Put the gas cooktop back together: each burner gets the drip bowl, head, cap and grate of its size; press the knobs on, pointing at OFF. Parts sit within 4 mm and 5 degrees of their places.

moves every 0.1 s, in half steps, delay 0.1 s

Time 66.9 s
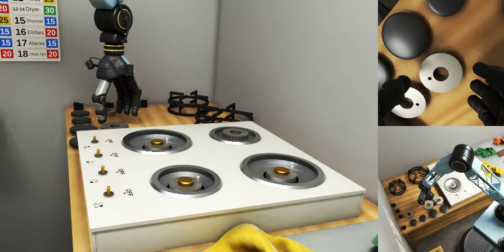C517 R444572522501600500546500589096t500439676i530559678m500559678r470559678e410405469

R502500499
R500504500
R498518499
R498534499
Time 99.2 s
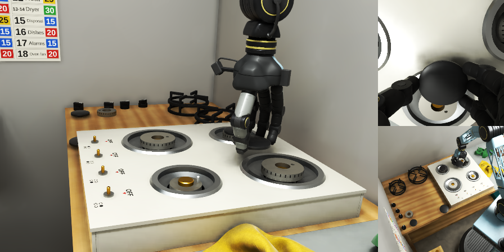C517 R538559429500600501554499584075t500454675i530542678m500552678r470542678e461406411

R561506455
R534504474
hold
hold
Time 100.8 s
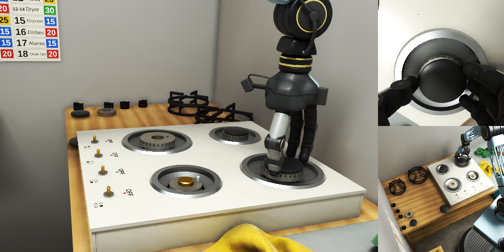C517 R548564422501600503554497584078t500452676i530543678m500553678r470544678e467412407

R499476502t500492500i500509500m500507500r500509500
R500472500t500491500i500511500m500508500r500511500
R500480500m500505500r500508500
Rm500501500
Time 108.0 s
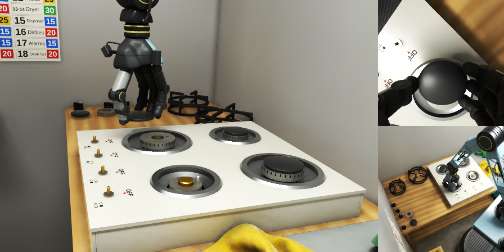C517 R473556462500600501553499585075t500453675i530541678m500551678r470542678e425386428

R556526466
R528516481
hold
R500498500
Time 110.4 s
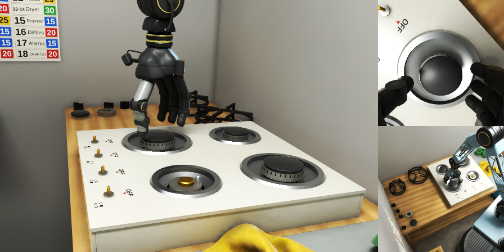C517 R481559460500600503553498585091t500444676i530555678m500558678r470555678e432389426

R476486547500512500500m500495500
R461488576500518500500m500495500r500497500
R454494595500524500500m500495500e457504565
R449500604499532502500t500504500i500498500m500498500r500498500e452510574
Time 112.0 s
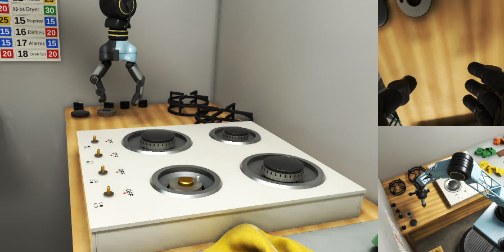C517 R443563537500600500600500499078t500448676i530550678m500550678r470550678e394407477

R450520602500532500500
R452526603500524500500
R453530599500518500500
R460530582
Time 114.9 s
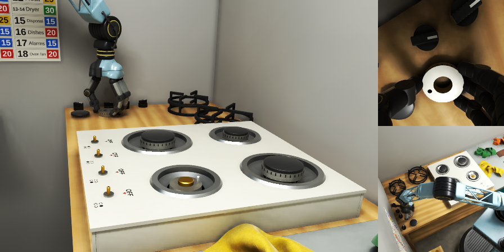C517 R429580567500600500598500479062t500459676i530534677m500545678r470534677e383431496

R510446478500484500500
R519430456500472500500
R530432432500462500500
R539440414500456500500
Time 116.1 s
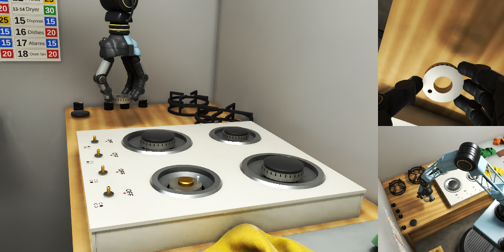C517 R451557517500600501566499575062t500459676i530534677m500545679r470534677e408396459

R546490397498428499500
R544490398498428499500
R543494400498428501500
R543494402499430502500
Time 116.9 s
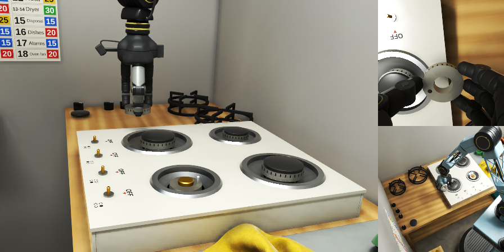C517 R468554477500600500473500596062t500459676i530534677m500545679r470534677e427387429

R541500408500440500500
R539500407500440500500
R541502408498442499500
R542502406498444499500
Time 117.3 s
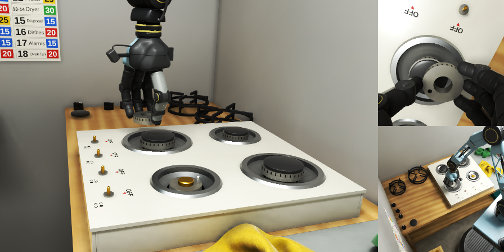C517 R477554458500600500436500577062t500459676i530534677m500545679r470534677e434386414

R542504406498446499500
R542504404500448500500e524502430
R541506401499450502500e524506430
R543508400500454500500
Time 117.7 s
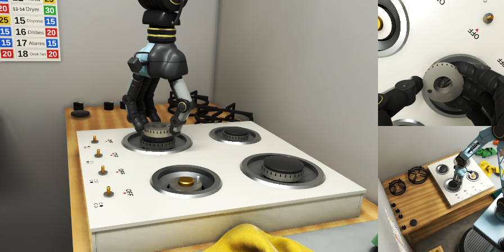C517 R486555439500600500412500547062t500459676i530534677m500545679r470534677e440387400

R545510394498456499500
R545510394498466499500
R544514396500478500500
R542516406500488500500
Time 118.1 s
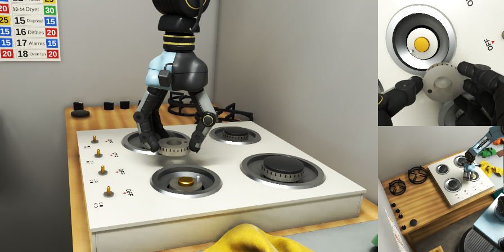C517 R495558418500600500403500524062t500459676i530534677m500545679r470534677e445390384

R535516421
R523512448
R510506478
hold
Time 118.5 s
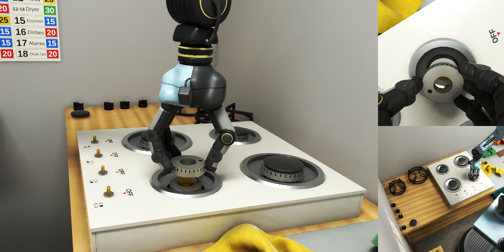C517 R500561406499600500402499522062t500459676i530534677m500545679r470534677e448392377

hold
hold
hold
R496512499500498500500
R492526500
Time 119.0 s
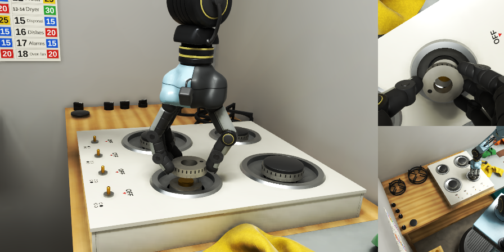C517 R500561406500600500402500522062t500459676i530534677m500545679r470534677e448392378

R494530500
R498524501t500509498m500487498r500498499
R498512499t500503500i500499500m500496500r500499500
R498504499t500499500i500501500m500501500r500501500
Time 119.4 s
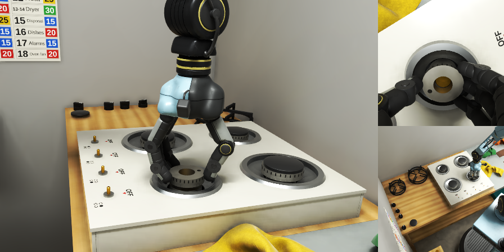C517 R499566406500600500402500521063t500459676i530534677m500545679r470534677e451395379

R498498501500498500500
R498492501t500499500i500501500m500501500r500501500
R498488501i500502500r500501500
R496484499t500497500i500504500m500503500r500504500
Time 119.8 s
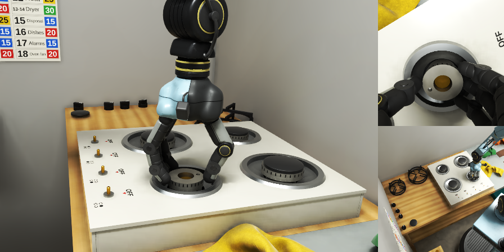C517 R499566406500600500402500520066t500458676i530535678m500547679r470535677e450394378

R498480499t500494500i500510501m500506500r500511501
R498476499t500493500i500511500r500511500
R499484502i500508500m500503499r500508500
Rm500500499r500504500
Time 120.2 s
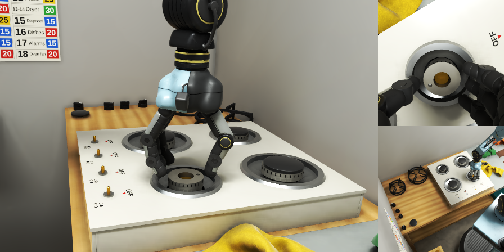C517 R498561406500600500402500521076t500452676i530545678m500552679r470545678e447392378

Rm500498499
Rm500498500
R498496501m500497500
R489484518
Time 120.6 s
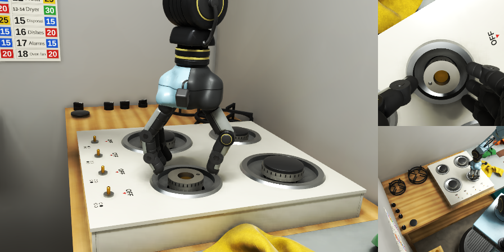C517 R499561406500600500402500521076t500451676i530547678m500550678r470547678e447392378

R477472537m500498500
R460470566500502500500
R448478587
R442486600
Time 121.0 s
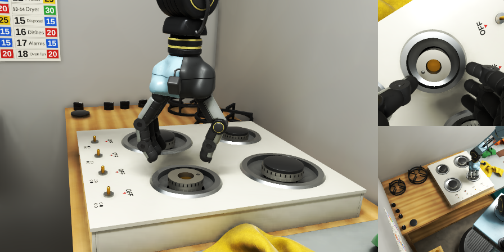C517 R493556416500600500402500521074t500451676i530547678m500548678r470547678e442387384

R442492602
R440494599499502502500
R440498599
R442500600502502501500
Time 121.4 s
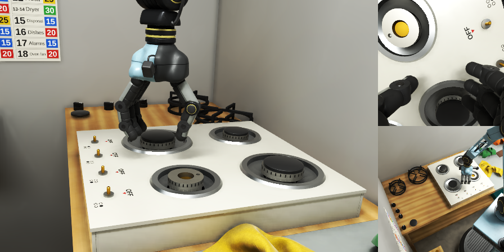C517 R481555436499600499403500523074t500451676i530547678m500548678r470547678e438385397

R442502600502502501500
R440502599e485500566
R442502602e485504568
R442504602502502501500
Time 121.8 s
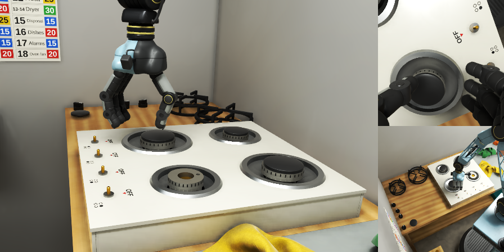C517 R468555457499600499403500524074t500451676i530547678m500548678r470547678e434386411

R442506600
R441506597502502501500
R440508599
R442508600502502501500
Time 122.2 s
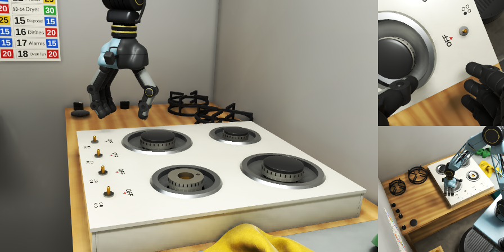C517 R456556477499600500403499525074t500451676i530547678m500548678r470547678e431388424

R442508600
R440510599500502500500
R440510599500502500500
R442512600502502501500
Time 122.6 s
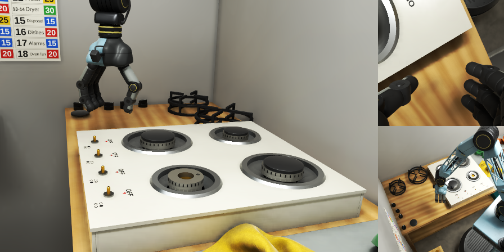C517 R444558498499600500404500527074t500451676i530547678m500548678r470547678e428392438

R443512598502502501500
R443514598502502501500
R440514599502502501500
R441516597
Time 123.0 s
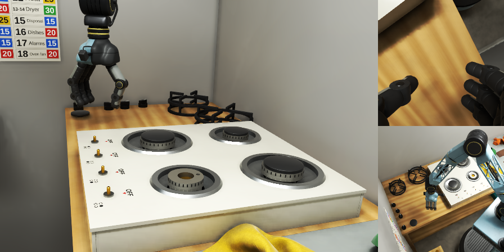C517 R432561518499600500404499528074t500451676i530547678m500548678r470547678e424398452

R443518598502502501500e472536569
R443520598e469540570
R443524598
R443526596
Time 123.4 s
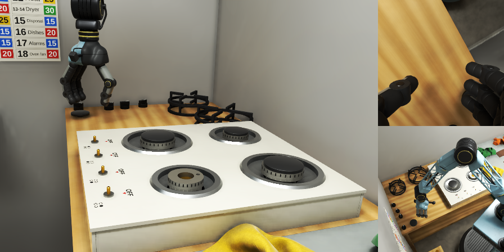C517 R420565538499600500404499529074t500451676i530547678m500548678r470547678e418407467

R446530593
R453530578
R464528558
R482516532
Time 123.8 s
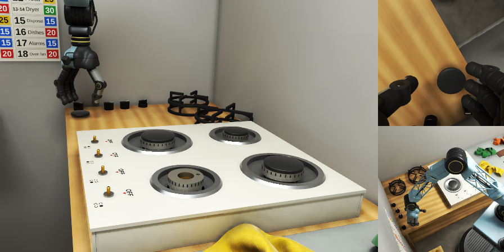C517 R409571555499600500404499529074t500451676i530547678m500548678r470547678e413417478

R495506511
hold
hold
hold
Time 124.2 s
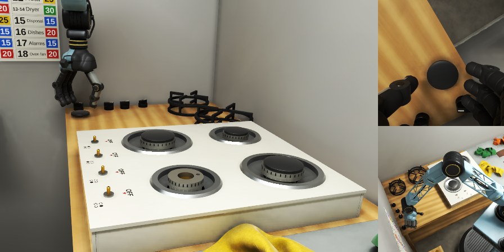C517 R408572558499600501404499529074t500451676i530547678m500548678r470547678e413418479

R497522503
R496544505
R496552505
R499538504
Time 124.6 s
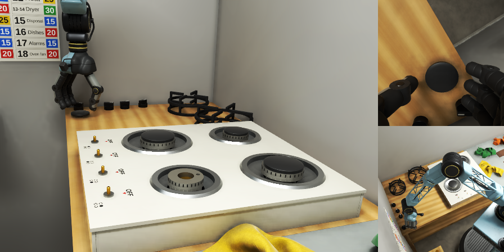C517 R407578559499600500404499529074t500451676i530547678m500548678r470547678e413422483

R500518500
hold
R500504500
hold
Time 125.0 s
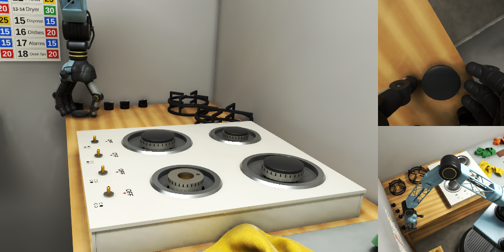C517 R407582559499600500404499529074t500451676i530547678m500548678r470547678e412424484

Rt500502500i500498500m500498500r500498500
Rt500503500
Rt500512499i500494500m500494500r500494500
Rt500521497i500490499m500490499r500490499
Rt500523496i500489499m500488499r500488499
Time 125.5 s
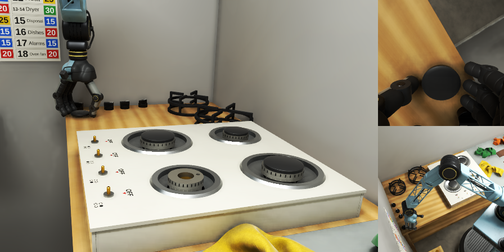C517 R407582559499600501404499529061t500459675i530544678m500543678r470542678e412424484

R502502499t500513497i500491499m500493499r500494499
Rt500515497i500486498m500485498r500492499
Rt500514497i500485498m500482498r500493499
Rt500514497i500490499m500480498r500493499
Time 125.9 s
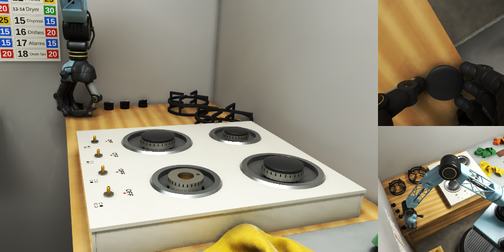C517 R407582559499600501404498529058t500465674i530534677m500546678r470533677e413424484

Rt500516496i500492499m500477497r500494499
Rt500518496
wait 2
R501488498
R504470495
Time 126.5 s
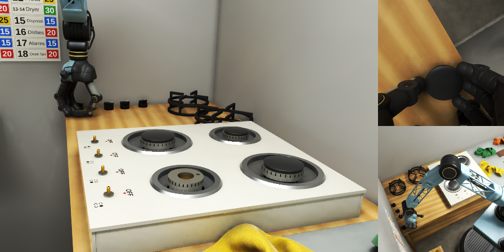C517 R407582559499600501404499529057t500464675i530532677m500545678r470531677e413423483

R515448477
R528434454
R541438429
R552450413
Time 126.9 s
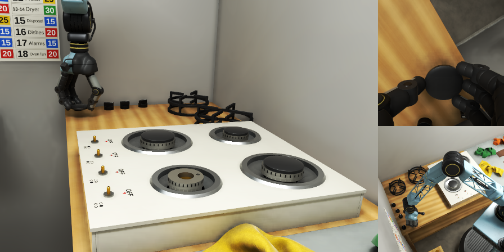C517 R411571553499600501404499529057t500464675i530532677m500544678r470530676e415413474

R557464404
R559470403
R558476400
R557478402
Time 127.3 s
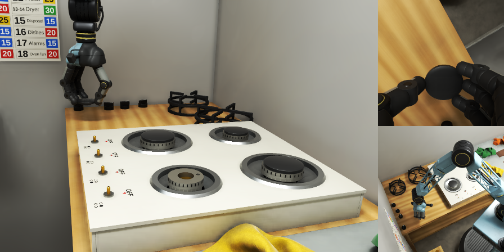C517 R423564534499600501404499529057t500464675i530532677m500544678r470530676e421402459

R560482401
R560484401
R560488401
R560488401
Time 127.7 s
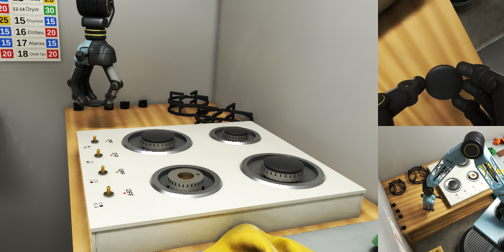C517 R435561514499600501404498529057t500464675i530532677m500544678r470530676e426395445

R560490401
R560490401e516478438
R558494400e515480440
R560494401e516484438
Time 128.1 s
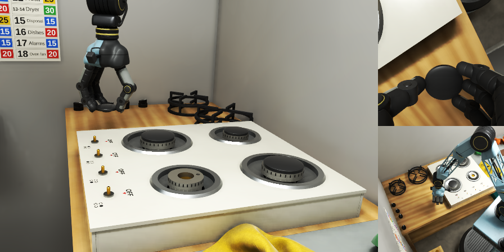C517 R447559493499600501404498529057t500464675i530532677m500544678r470530676e430390432

R560494399
R560494401
R558496400
R560498401
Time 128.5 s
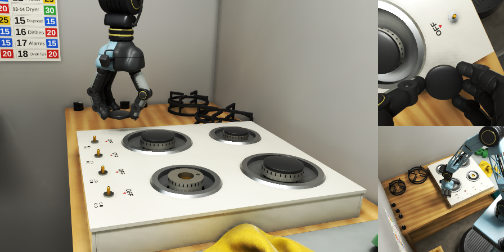C517 R459558473499600501404498529057t500464675i530532677m500544678r470530676e435388418

R560498399498502499500
R560496401
R560498401
R560500401
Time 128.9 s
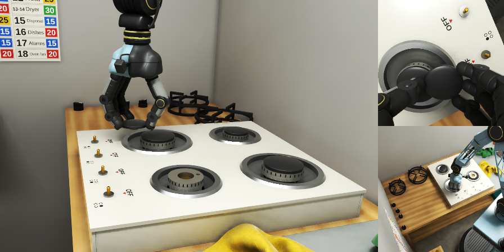C517 R472557453499600501405498530057t500464675i530532677m500544678r470530676e438387405

R560500399
R560500401
R560502401
R560504401
